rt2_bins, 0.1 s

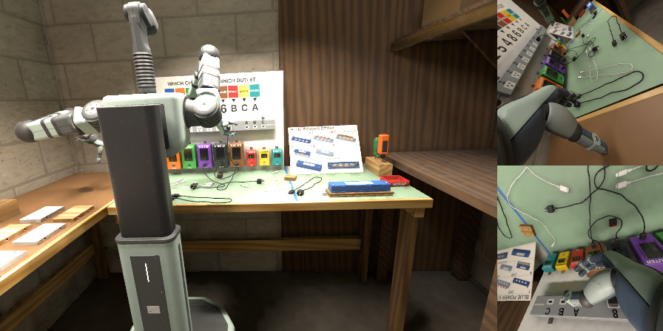R 459 -274 297, 46 -88 -8, 27 22 -94, 38, tips 13 14 104, 20 64 105, 6 65 105, -8 34 56. L 334 381 173, 0 -1 -100, -43 90 -1, 81, tips 13 10 103, 18 -89 104, 3 -90 105, -11 -90 102. Base. Camera -905 -416 447, 97 6 -25, 4 -100 -5

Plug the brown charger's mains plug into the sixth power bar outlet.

0 126 119 122 137 121 119 135 128 128 128 128 128 128 128 128 128 128 128 128 128 128 128 128 128 128 0 128 128 128 128 128 128 128 128 128 128 128 128 128 128 128
